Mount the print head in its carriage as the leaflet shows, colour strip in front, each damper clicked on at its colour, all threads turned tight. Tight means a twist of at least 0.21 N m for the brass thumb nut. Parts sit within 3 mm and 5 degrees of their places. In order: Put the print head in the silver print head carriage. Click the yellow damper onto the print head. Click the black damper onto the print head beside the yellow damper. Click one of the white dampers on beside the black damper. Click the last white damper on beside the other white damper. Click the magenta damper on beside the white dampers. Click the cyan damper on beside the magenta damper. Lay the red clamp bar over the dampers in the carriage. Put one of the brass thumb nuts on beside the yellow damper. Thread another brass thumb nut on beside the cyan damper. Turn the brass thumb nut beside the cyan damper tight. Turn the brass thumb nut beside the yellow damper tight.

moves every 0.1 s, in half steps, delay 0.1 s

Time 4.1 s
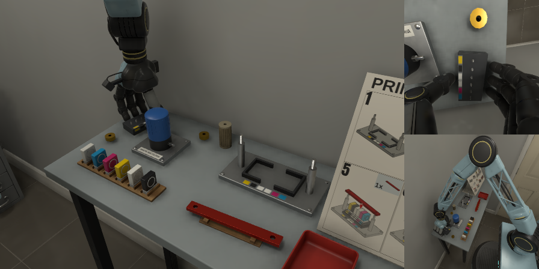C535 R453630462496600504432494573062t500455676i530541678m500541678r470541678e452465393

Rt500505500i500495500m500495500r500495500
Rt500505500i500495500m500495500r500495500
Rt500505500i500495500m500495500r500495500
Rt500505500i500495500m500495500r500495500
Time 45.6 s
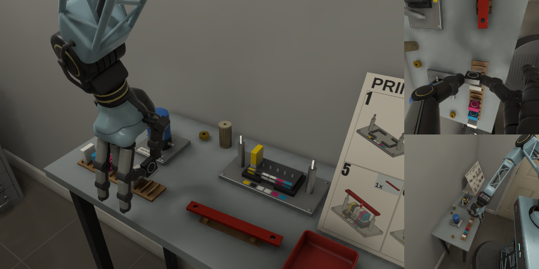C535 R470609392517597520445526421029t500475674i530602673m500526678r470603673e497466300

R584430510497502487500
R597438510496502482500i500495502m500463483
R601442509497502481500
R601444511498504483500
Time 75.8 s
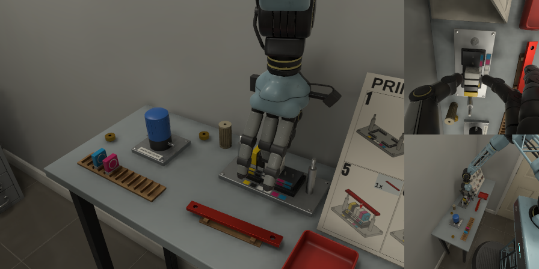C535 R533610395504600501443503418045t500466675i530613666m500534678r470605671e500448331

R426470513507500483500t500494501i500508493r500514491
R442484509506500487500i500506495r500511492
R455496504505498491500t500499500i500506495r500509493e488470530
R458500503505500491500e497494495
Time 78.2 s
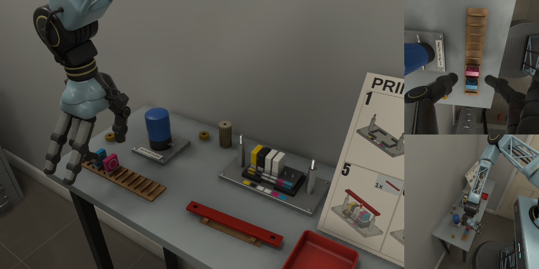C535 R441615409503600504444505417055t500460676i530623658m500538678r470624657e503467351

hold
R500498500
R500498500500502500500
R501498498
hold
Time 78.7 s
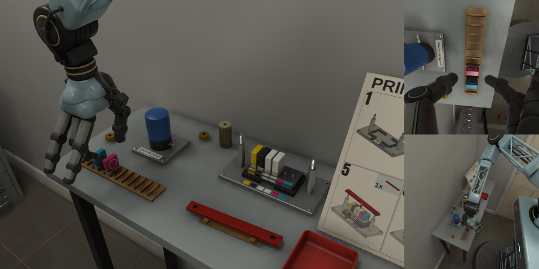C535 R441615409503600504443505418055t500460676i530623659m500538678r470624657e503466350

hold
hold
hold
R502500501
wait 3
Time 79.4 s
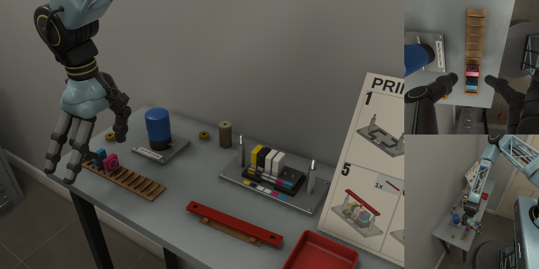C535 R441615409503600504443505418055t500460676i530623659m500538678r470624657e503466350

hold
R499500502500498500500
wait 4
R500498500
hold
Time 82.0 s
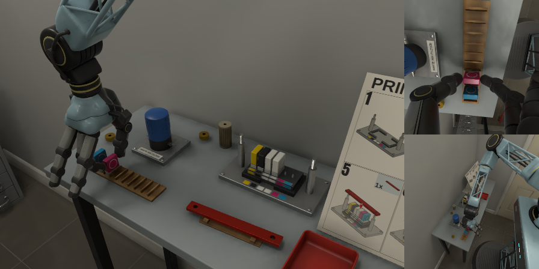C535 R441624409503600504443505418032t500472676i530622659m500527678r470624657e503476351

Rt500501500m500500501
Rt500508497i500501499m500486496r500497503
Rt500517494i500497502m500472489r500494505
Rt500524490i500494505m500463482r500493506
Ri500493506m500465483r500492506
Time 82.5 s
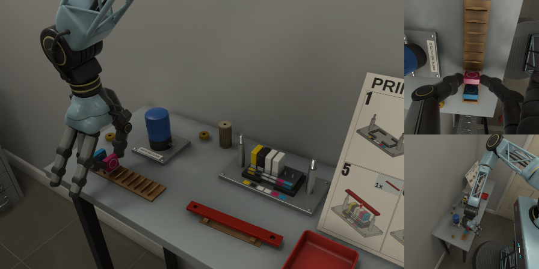C535 R441624409503600504443505418028t500473675i530618663m500525678r470620660e503476351

Rt500524490i500494504m500464483r500492506
R500496500t500524491i500495503r500492506
R500472500i500495503r500492505
R504446499i500493504r500492505
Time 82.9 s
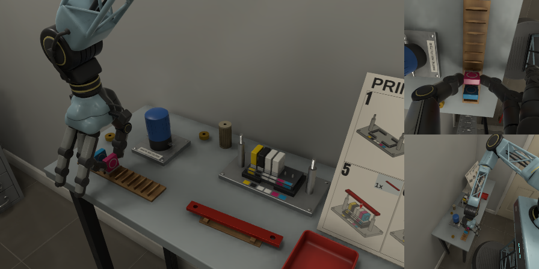C535 R441623409503600504443505418027t500474675i530609669m500524678r470611667e503473351

R529426493i500492504r500492505e491414479
R557422488i500493504r500492505e487390463
R588434482i500494503r500492504e481386455
R607450479i500494503e477396454
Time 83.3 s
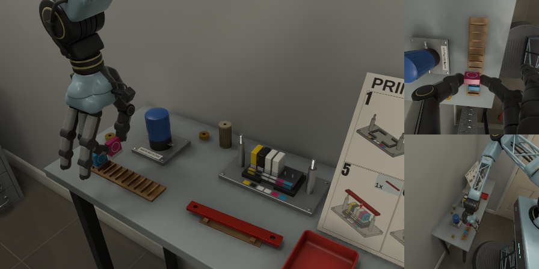C535 R450608407503600504443505418027t500474675i530601673m500525678r470601673e501452344

R615464479e476414458
R618470478501500498500i500496501r500497501e477430461
R618472476506500487500e483452450
R616472476511500476500e487472432
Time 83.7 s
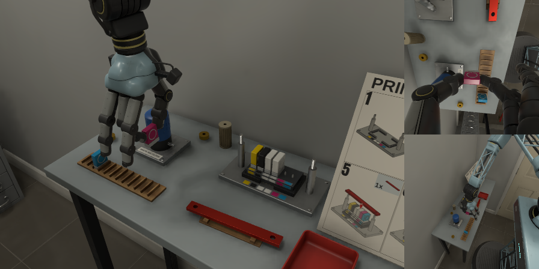C535 R478600403507600506443509418027t500474675i530594676m500525678r470595676e496437334

R613472473513500468500e490494421
R613474474514502464500e494510414
R614474477511502466500e494512424
R616474477508502471500
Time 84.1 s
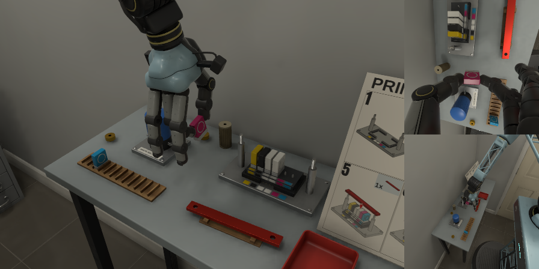C535 R500595398526596514446526420027t500474675i530594676m500525678r470595676e494436318

R616474477500502485500
R612478478496502501500
R587492486493500511500
R560506491494500513500e496474559
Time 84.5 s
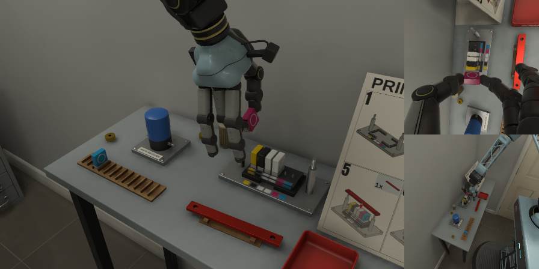C535 R524590393532594513447529420027t500474675i530594676m500525678r470595676e491427323

R547512494494500513500e504498538
R543516493494500515500e510518509
R541518493496500515500e515540483
R537538493495500519500e525570469
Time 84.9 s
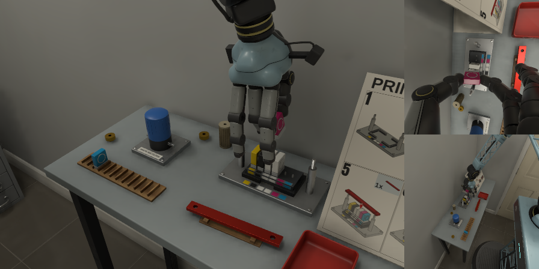C535 R534593392522597509445520419027t500474675i530594676m500525678r470595676e493431326

R533566494493500525500e534596480
R526580497493500525500e533598501
R514572502496500515500e524578511
R504554501498500506500e516556510
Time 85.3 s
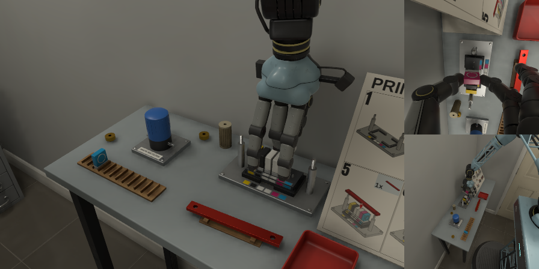C535 R540609391504600504442506418027t500474675i530594676m500525678r470595676e500450324

R501528498e507524506
R501508498500500500500e501502504
R500498500
hold
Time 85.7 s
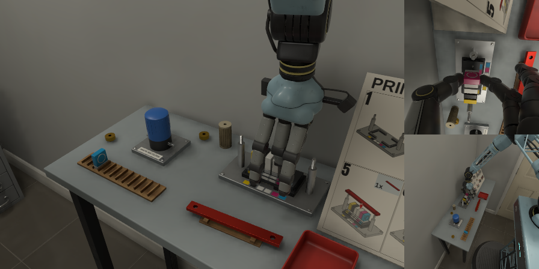C535 R541612391503600504442505418027t500474675i530594676m500525678r470595676e500453325

hold
hold
R499502502
R497506503499500502500
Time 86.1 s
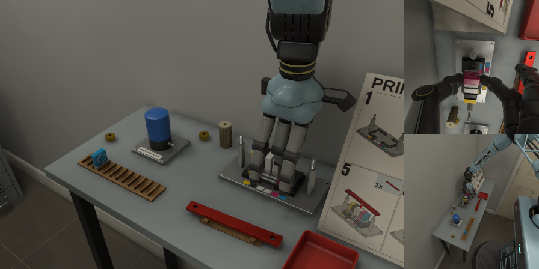C535 R540612391503600504442505418027t500474675i530594676m500525678r470595676e500453325

R495510505
R495510505498500501500
R493508504497500503500
R493508504497500503500
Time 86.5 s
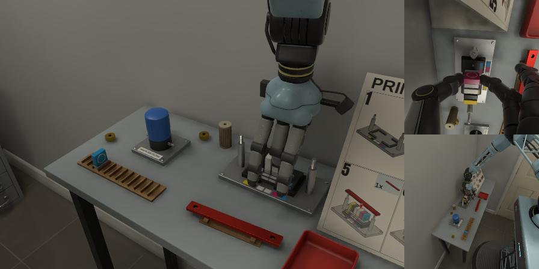C535 R539614392501600503442503418027t500474675i530594676m500525678r470595676e501456326

R496510501
R499512502
R500512500
R501514498
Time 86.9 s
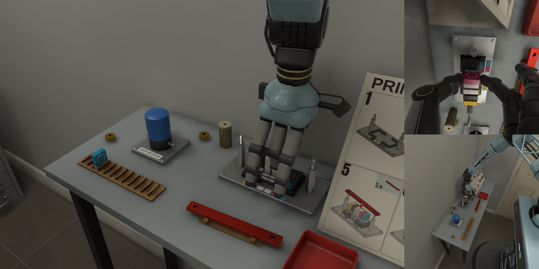C535 R539616392501600502442502418027t500474675i530594676m500525677r470595676e501457327

R501518498
R501522498
R500500500
hold
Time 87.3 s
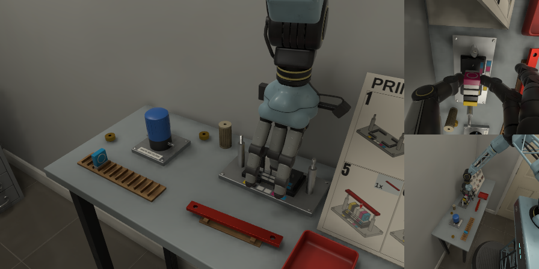C535 R539616392501600502442502418027t500474675i530594676m500525677r470595676e501457327

hold
hold
hold
hold
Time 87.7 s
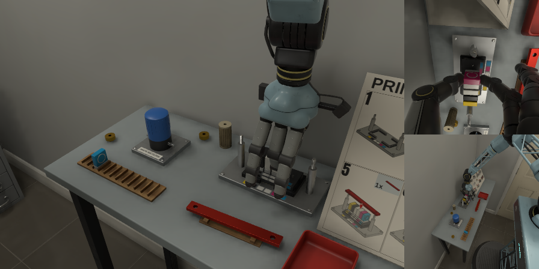C535 R539616392501600502442502418027t500474675i530594676m500525677r470595676e501457327

R500494500
R498486499
R498486499
R500490500
R500494500
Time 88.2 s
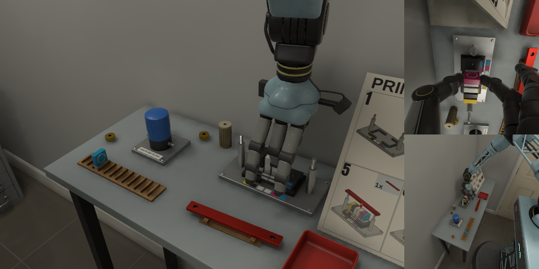C535 R539614392501600502442502418027t500474675i530594676m500525677r470595676e501455327

hold
hold
hold
hold
R500502500
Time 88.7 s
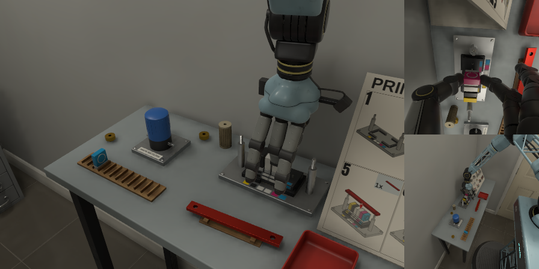C535 R539614392501600502442502418027t500474675i530594676m500525677r470595676e501455327

R502506501
R502510499
R502512499
R500512500
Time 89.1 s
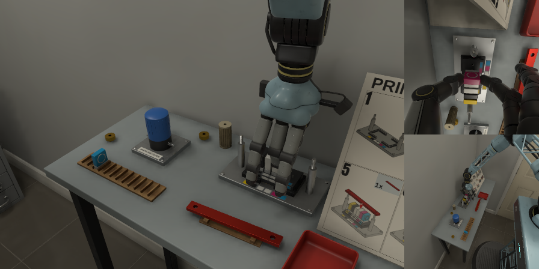C535 R539615392500600502442502418027t500474675i530594676m500525677r470595676e501457327

R500512500
R500510500
R500510500
R500510500
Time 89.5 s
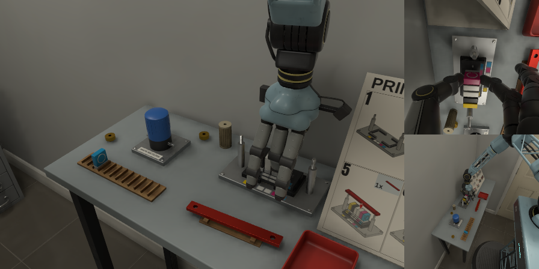C535 R539618392501600502442502418027t500474675i530594676m500525677r470595676e502458327

R498514499
R498518499498500499500
R498522499
R500500500500500500500
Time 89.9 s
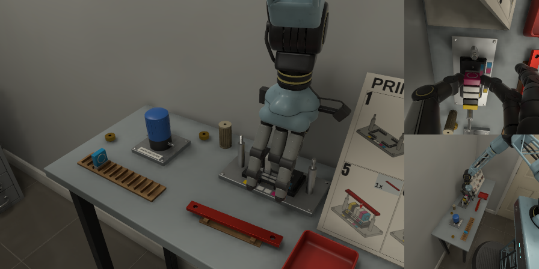C535 R539618392501600501442502418027t500475674i530594676m500525677r470595676e502459329

R500500500
hold
hold
hold
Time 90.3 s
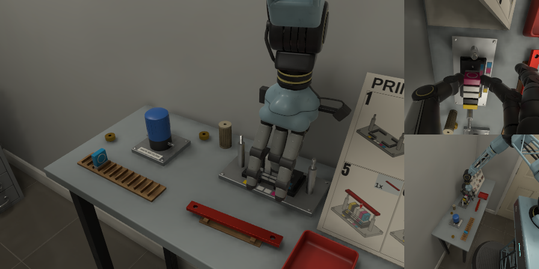C535 R539618392501600502442502418027t500475675i530594676m500525677r470595676e502458328

hold
R500500500
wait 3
Rt500522492m500465485
R500502500t500511496m500482494
Rt500499500m500499500
Rm500501500
hold
Rt500499500
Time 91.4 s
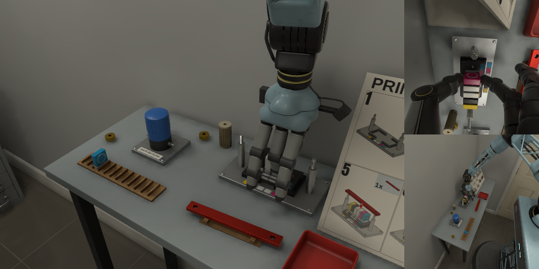C535 R539618392501600502442502418032t500473675i530594676m500527678r470595676e502458328

R498498499t500498500i500502499m500501500r500502499
R496472499t500494500i500506498m500504500r500505498
R489444501501496498500t500489500i500515492m500510500r500517491
R456434511502484492500t500487500i500517490m500510500r500520488
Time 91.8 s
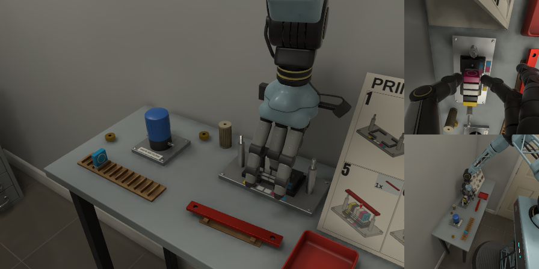C535 R539612392502600502443503418041t500467675i530601673m500532678r470602673e501453327

R419446517504474485500t500492500i500516490r500518488
R423468518503470482500i500513491m500503500r500513490
R443486513502470486500i500510493r500509493
R458496509501470490500t500500501i500508494e486460546
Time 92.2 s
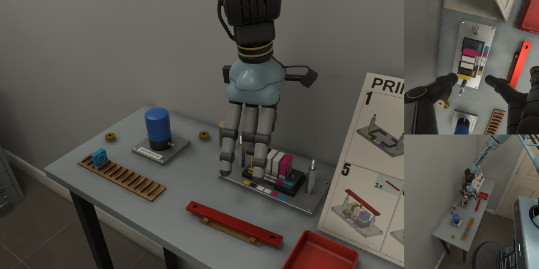C535 R523605395513599506465511407055t500460675i530622660m500538678r470622659e496436336

R459496506501470490500r500503497e487470540
R454496508499466487500i500502498e496490501
R452496510498460485500r500501499e507516452
R455498506496456484500e511528443
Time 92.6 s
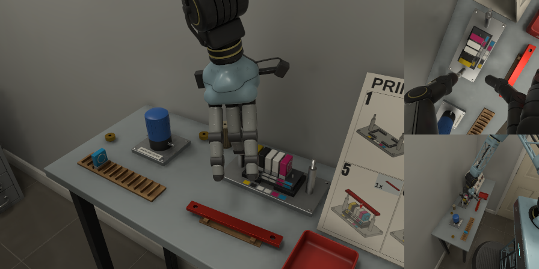C535 R515604397520598510489512401055t500460676i530623659m500538678r470624657e495433337

R450498509495448482500i500503497e507522465
R440498517493440479500e503510497
R435498518489438478500e503504521
R436500514489438478500e502504532
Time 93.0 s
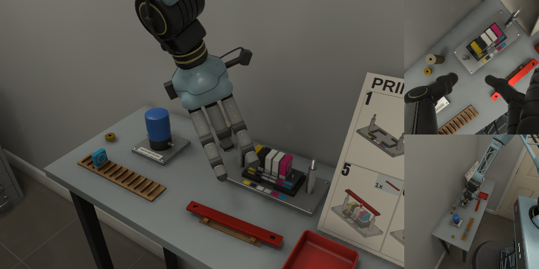C535 R503603400529595515533505406055t500460676i530622659m500538678r470625657e496436335

R437502512486438482500e502502540
R436502514484438483500e500498554
R436500514483436487500e492490566
R436502514480436488500e490486576
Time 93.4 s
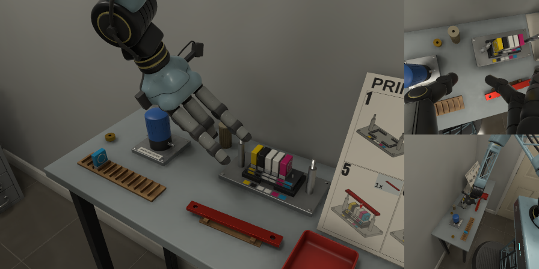C535 R489603403533592520572489432055t500460676i530622659m500538678r470625657e495435346

R436502514480438490500e485484585
R436502514479438492500e480482590
R438502514478436496500
R438502514480436499500
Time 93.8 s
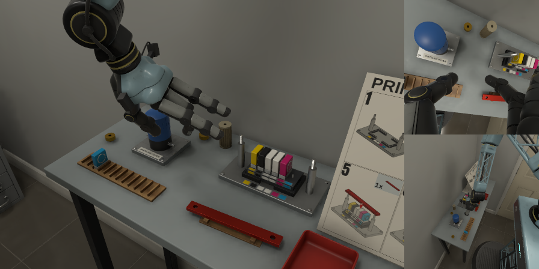C535 R475604405529594521594476476055t500460676i530622659m500538678r470625657e491432365

R438504516480436499500
R438504516480436499500
R438504514482436499500
R438504514482436499500
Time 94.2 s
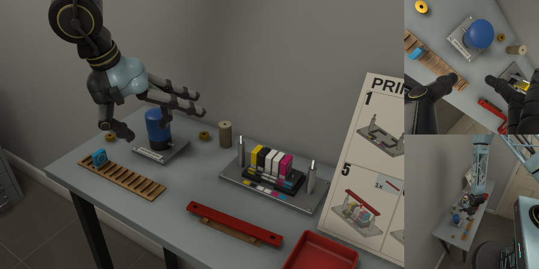C535 R460605409519596519591475533055t500460676i530622659m500538678r470625657e482428385

R434508515482436499500
R426510519484436500500
R416518521485440502500e440512598
R407526521487448503500e437524601
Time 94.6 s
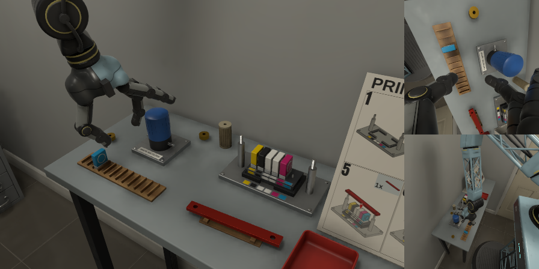C535 R445607412512598516569480569055t500460676i530622659m500538678r470625657e470428406

R423534518489464501500e449538588
R446540515494482500500e470546564
R471530507498494501500
hold
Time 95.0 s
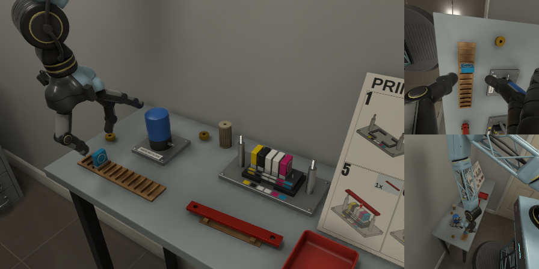C535 R433615414509599513556485581055t500460676i530622659m500538678r470625657e462437420

hold
hold
hold
R501524498t500503500i500502498m500498500
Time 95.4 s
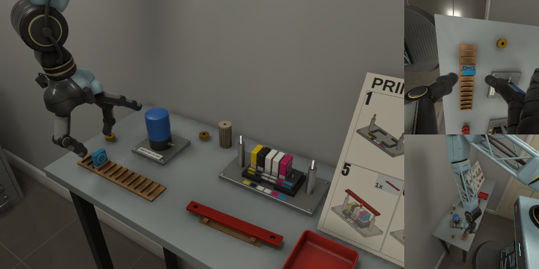C535 R433614415509599513556485581055t500460676i530622659m500538678r470625657e462437420

R501544498t500505500m500495500
R501546498t500505500
R500532500t500506500m500495500
R498516499t500506500m500495500
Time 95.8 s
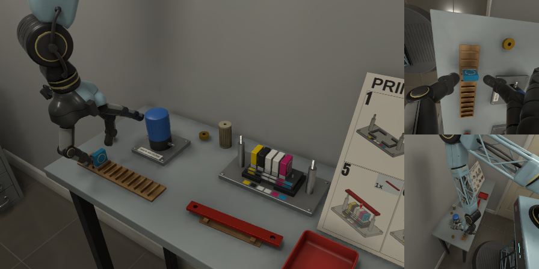C535 R433623414509599513556485581046t500465676i530621660m500533678r470625657e465446422

R499506498t500506500m500495500
Rt500506500m500496500
Rt500506500m500496500
Rt500506500m500496500
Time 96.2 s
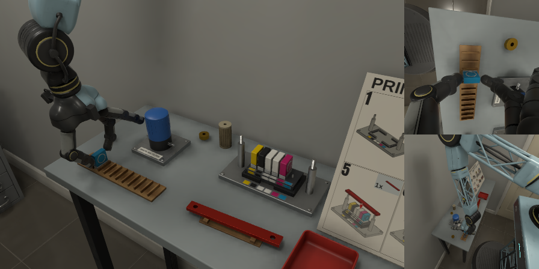C535 R433624414509599513556485581034t500471676i530621660m500528678r470625657e465447422

Rt500506500m500496500
Rt500505498m500493498r500499501
Rt500513495i500499500m500478492r500495505
Rt500521491i500496503m500465485r500493506
Rt500523490i500493505m500464484r500493506
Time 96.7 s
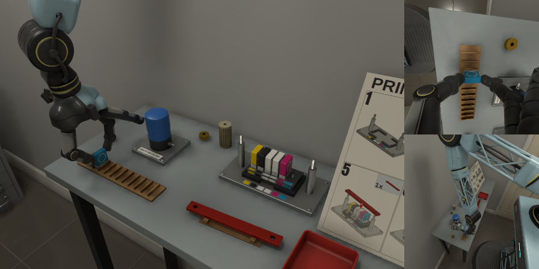C535 R433624414509599513556485581029t500474676i530619662m500526677r470622659e465447422

Rt500524490i500494504m500463484r500492506
Ri500497502r500492506
R500494500i500499500r500492506
R500472500r500492505
